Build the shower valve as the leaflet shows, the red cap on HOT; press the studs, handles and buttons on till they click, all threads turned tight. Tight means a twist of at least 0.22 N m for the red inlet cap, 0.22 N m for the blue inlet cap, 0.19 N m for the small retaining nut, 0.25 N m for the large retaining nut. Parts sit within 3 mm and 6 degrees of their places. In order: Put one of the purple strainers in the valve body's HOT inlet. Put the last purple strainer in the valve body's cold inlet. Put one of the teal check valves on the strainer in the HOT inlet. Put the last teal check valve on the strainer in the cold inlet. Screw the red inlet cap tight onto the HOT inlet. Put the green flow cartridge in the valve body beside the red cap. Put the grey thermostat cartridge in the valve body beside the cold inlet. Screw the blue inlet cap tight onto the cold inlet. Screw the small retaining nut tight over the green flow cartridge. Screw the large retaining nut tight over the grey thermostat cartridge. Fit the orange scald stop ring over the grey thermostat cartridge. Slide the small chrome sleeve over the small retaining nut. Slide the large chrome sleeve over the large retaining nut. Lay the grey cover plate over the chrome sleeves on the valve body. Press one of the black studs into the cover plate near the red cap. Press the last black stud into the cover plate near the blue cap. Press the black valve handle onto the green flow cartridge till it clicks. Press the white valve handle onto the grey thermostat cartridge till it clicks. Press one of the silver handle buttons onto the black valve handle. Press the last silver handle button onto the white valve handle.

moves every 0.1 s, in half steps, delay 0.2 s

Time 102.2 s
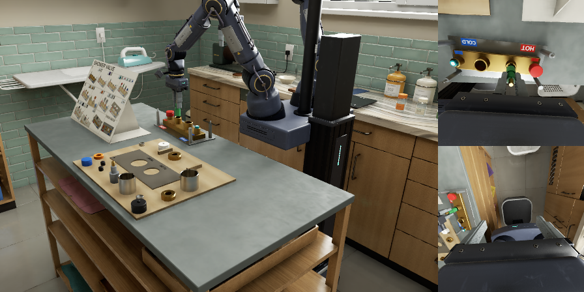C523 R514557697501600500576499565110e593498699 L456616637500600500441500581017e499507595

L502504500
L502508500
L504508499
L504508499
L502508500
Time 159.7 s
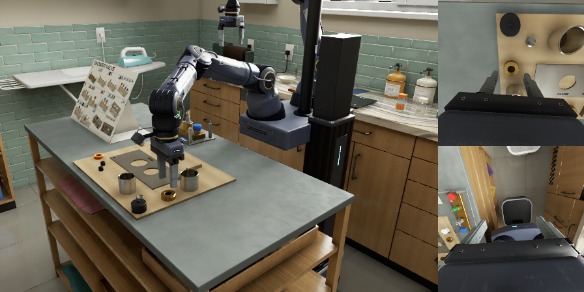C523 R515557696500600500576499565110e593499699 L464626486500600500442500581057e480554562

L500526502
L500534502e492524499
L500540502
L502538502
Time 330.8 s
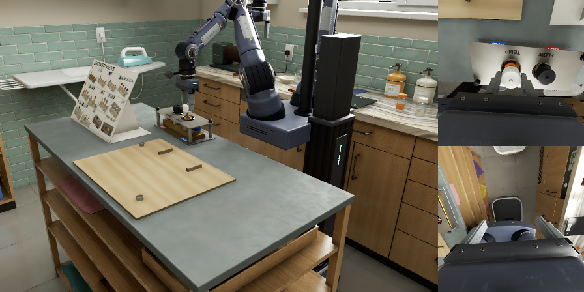C523 R547552717501600500576500565110e624496702 L469612620500600499441501581041e517513666

hold
L502500500
L502504500e495506505
L502508498
L500510498
L500510500
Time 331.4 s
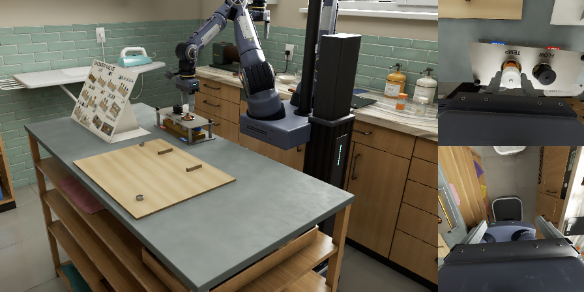C523 R547552717500600500576500565110e624496702 L469613620500600499441501581041e517513666

L502510500
L502508500
L502508498
L504508497
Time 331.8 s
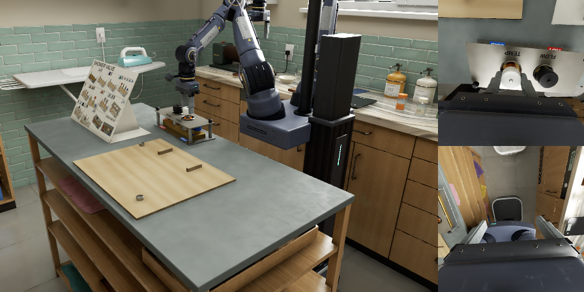C523 R547552717500600500576500565110e624496702 L468616620500600499441501581041e515514666

L504508499
L502510500
L502510500
L502512498
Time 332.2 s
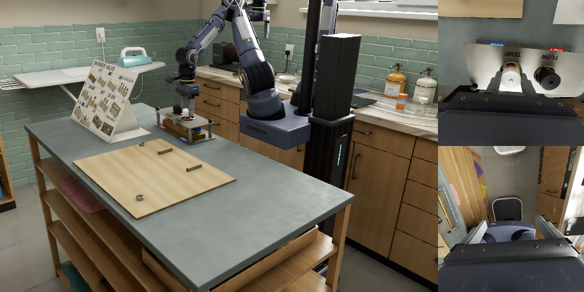C523 R547552717501600500576500565110e624496702 L468618620500600500441500581041e514514665

L504516497
L504520497
L504524499
L502500498500500500500
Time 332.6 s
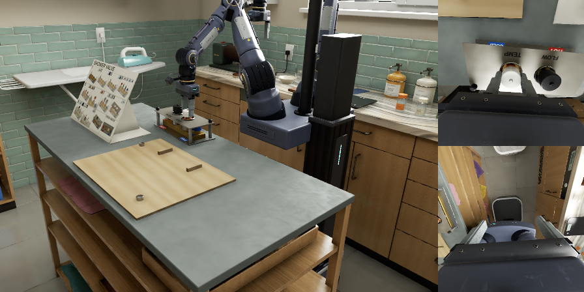C523 R547552717500600500576500565110e624496702 L468618620500600500441500581041e513514665

hold
hold
hold
hold
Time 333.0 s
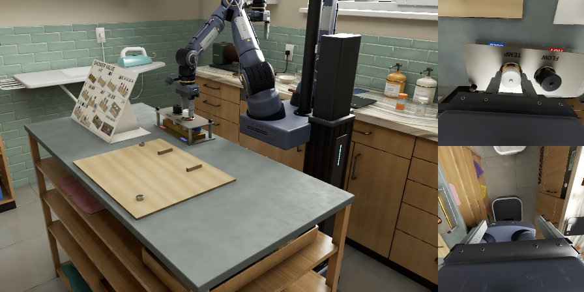C523 R547553717501600500576499565110e624496702 L468618620500600500441500581041e513514665

R502500498
L504498499
L504496499
L504494499
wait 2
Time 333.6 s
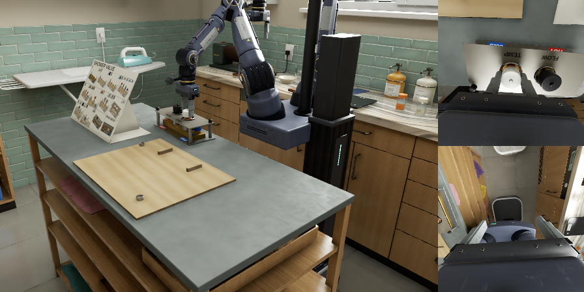C523 R547552717501600500576499565110e624496702 L468618620500600500441500581041e513514665

L502498500
hold
hold
hold
L502498500500500500510
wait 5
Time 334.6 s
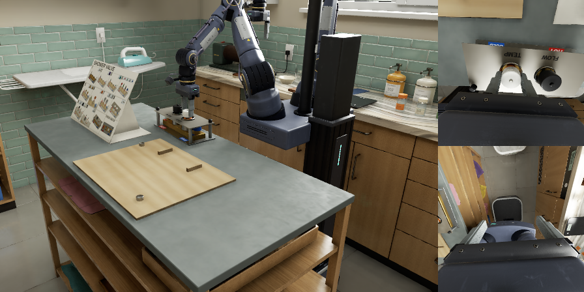C523 R547552717501600500576500565110e624496702 L468618620500600499441500581041e513514665

L502498498
L497492492
L485484482
L457488463
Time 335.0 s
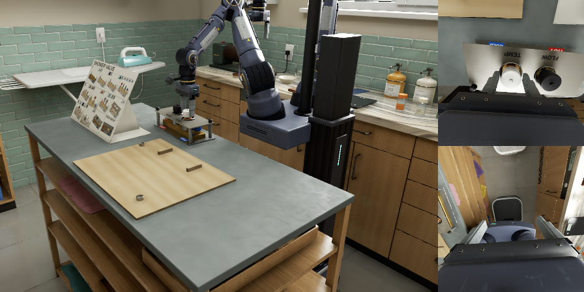C523 R547552717501600500576500565110e624496702 L468618620500600499441500581051e513514665

L431500441500500500494
L414510428e400526450
L405514421500500500489e398538449
L402516418e401544442
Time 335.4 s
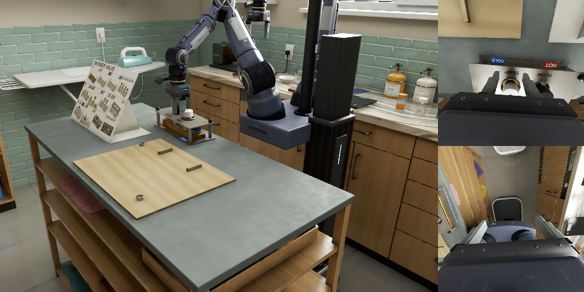C523 R547552717500600500576500565110e624496702 L457617610500600500441501581051e504514659

L402518418500500502485e406550437
L410522424e417556441
L424526434e430558447
L450528456
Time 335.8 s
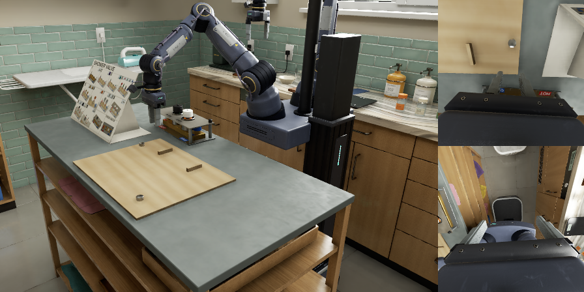C523 R547552717500600500576500565110e624496702 L436621593501600500441501581036e482524647

L474528478
L493516495500500500500
hold
hold
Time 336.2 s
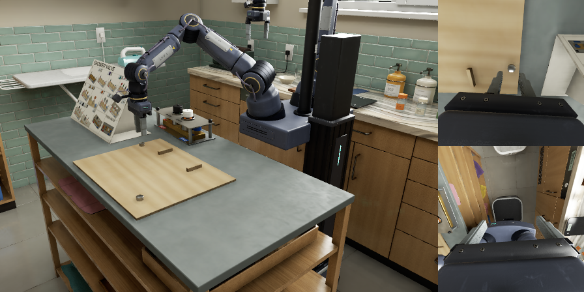C523 R547552716500600500576500565110e624496702 L426627585501600500441501581036e471533639

L502498502500500502500
hold
hold
hold
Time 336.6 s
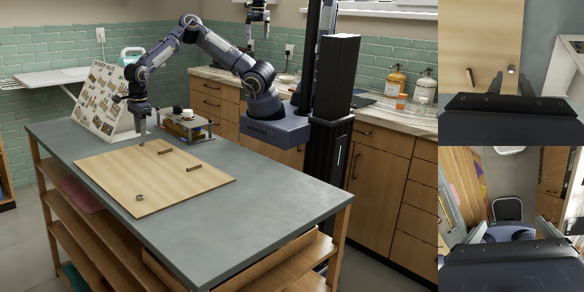C523 R547552717501600500576499565110e624496702 L426628585501600500441500581036e471534638

hold
hold
L504496499
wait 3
L502508500
L500520498
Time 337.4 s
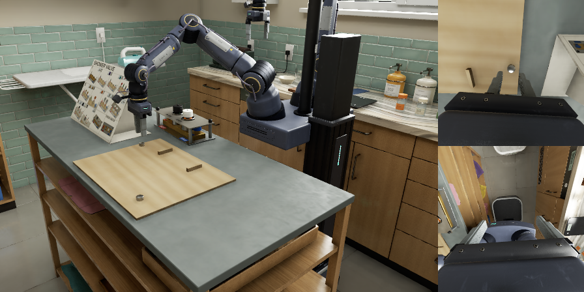C523 R547552717501600500576499565110e624496702 L426627585501600500441500581036e471534639

L499536496
L499546496
L500538498
L502524500
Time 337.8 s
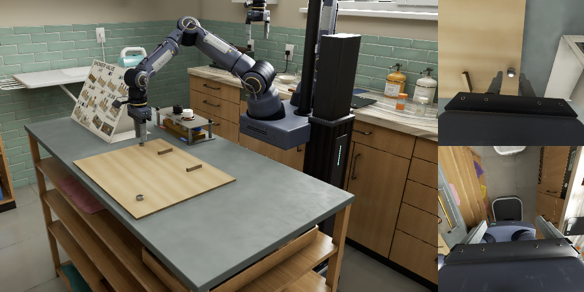C523 R547552717501600500576499565110e624496702 L426633584501600500441500581036e469536638

L502512502
hold
hold
L502496500500500500475
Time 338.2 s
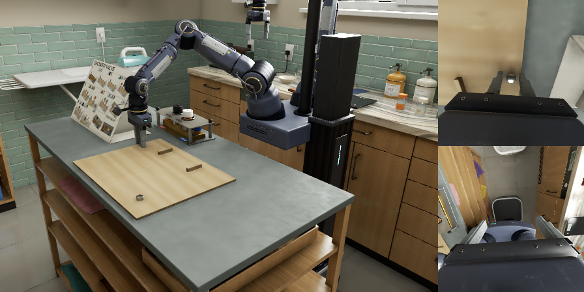C523 R547552717501600500576499565110e624496702 L425639584501600500441500581036e467540637

hold
hold
hold
hold
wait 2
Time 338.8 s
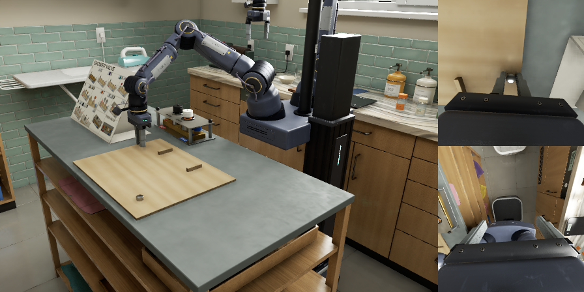C523 R547552717501600500576499565110e624496702 L425638584501600500441500581021e467540637

hold
L504484501
L507466507e512484512
L523448528e532464531
L540436556e553444546
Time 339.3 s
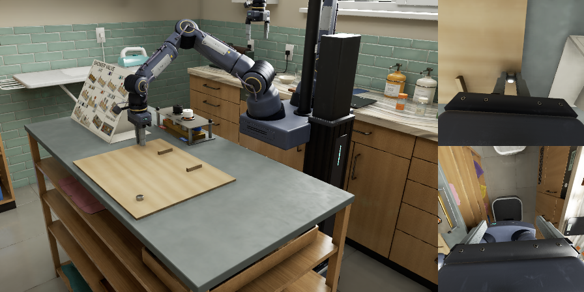C523 R547552717501600500576499565110e624496702 L425636585501600500441500581021e468539637

L554436578e569436559
L563442593500500500500e583440567
L564448600e591448567
L563448603e598456564
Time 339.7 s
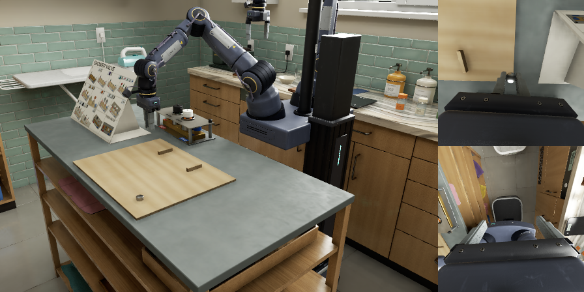C523 R547552717501600500576499565110e624496702 L434624598500600500441500581021e478528646

L561448603e602464563
L561448603e606474561
L558456600e603484553
L552468588e591494543
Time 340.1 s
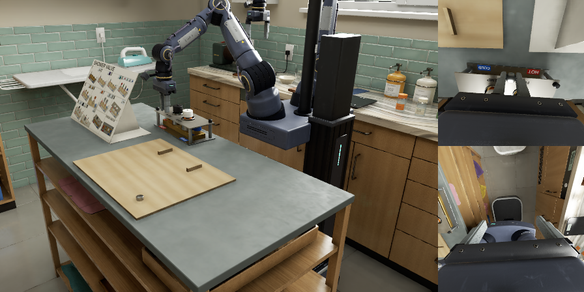C523 R547552717501600500576499565110e624496702 L447613620500600500441500581021e499518660

L532492557e552504530
L515510528
L506514509
hold
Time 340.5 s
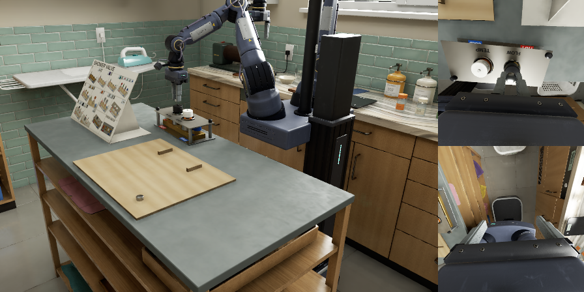C523 R547552717501600500576500565110e624496702 L456608636500600499441500581021e518516670

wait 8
L502500498
hold
hold
hold
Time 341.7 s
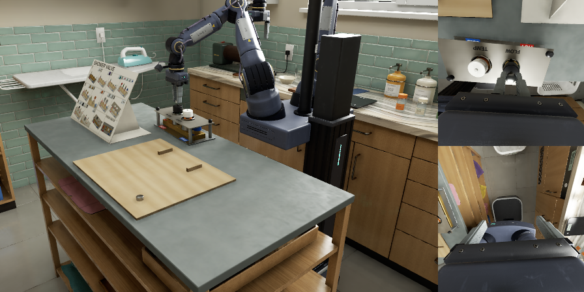C523 R547552717500600500576500565110e624496702 L456610636500600500441500581021e518516670

L502500500
L502504500
L502508500
L502510500
L502510500
L502508500
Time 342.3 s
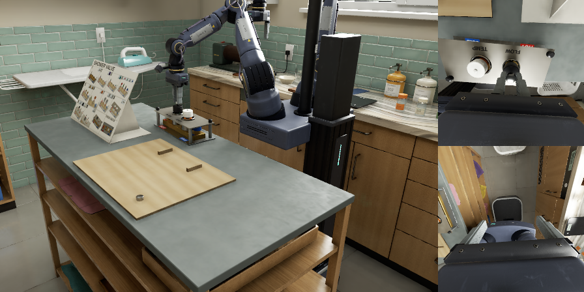C523 R547552717500600500576500565110e624496702 L456611636500600500441500581021e517517670

L502510500
L502516500
L502518498
L502518498
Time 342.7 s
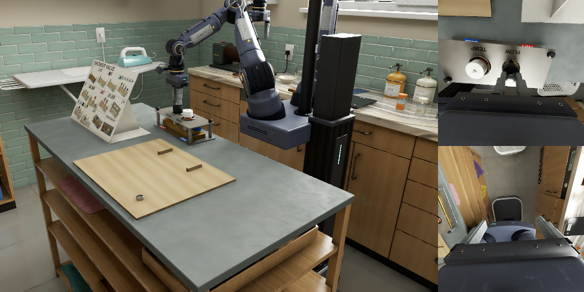C523 R547552717500600500576500565110e624496702 L456612637500600500441500581021e517517670

L502498498
hold
hold
hold
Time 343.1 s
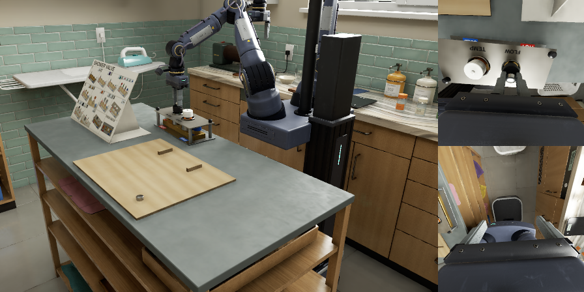C523 R547553717500600500576500565110e624496702 L456613637500600500441500581021e516517670

hold
hold
L502496498
hold
L502496500
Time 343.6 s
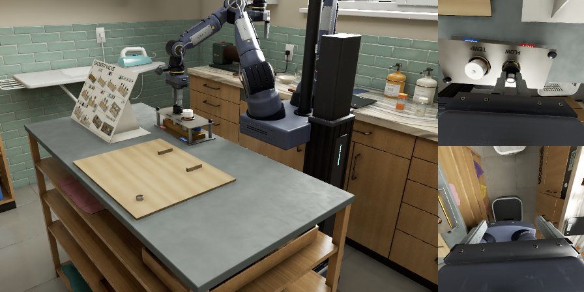C523 R547552717500600500576500565110e624496702 L456612637500600500441500581021e517517670

hold
hold
hold
L502488498
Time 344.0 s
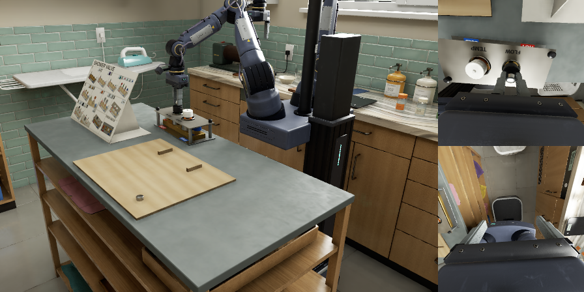C523 R547552717500600500576500565110e624496702 L456612637500600500441500581021e517517670

L502480498
L502484500
hold
hold
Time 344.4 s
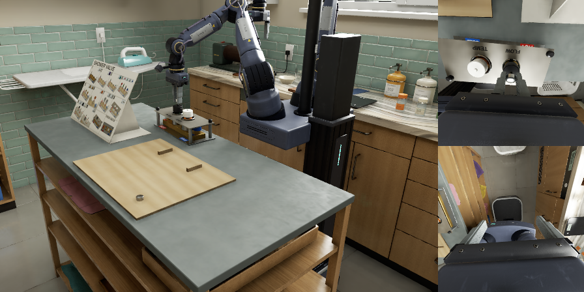C523 R547552717501600500576500565110e624496702 L456609636500600500441500581021e518516670

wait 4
L500502498
L500506498
L500508498
L502508498
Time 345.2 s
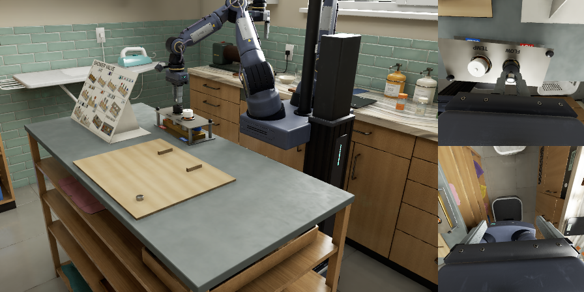C523 R547552717500600500576500565110e624496702 L456610637500600500441500581021e518516670

L502510498
L502510498
L502510500
L502508500
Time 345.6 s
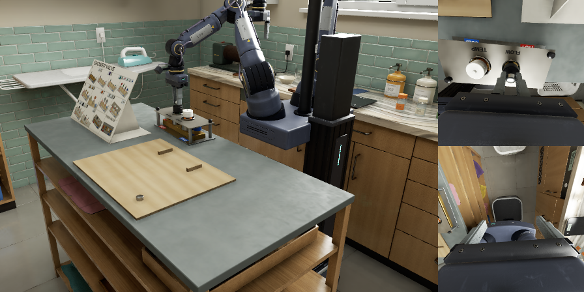C523 R547552717500600500576500565110e624496702 L456612636500600500441500581021e517517670

L502508498
L502514498
L502514498
L500500500
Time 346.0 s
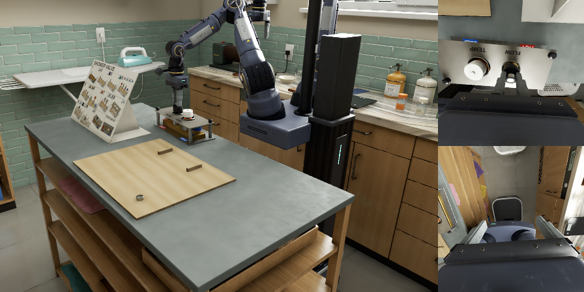C523 R547552717500600500576500565110e624496702 L456613636500600500441500581021e516517670

L502500500
L502500498
hold
hold
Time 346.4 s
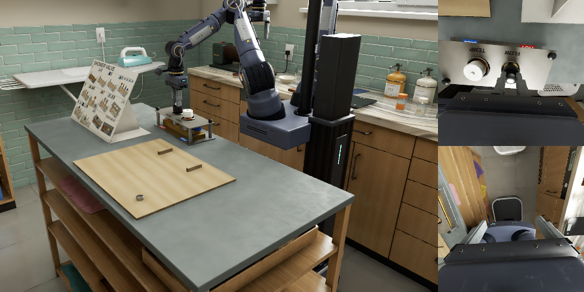C523 R547553717501600500576500565110e624496702 L456613636500600500441500581021e516517670

hold
L502496500
L502494500
hold
hold
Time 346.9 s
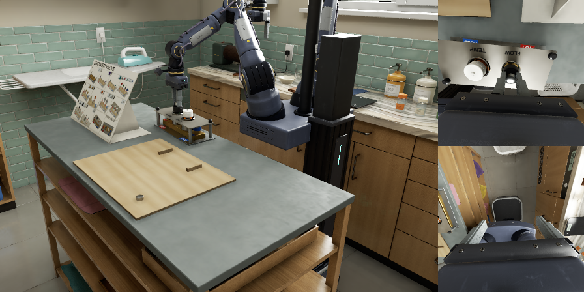C523 R547552717500600500576500565110e624496702 L456613636500600500441500581021e516517670

L502498498
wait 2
L502492500
L502486500
L502482500
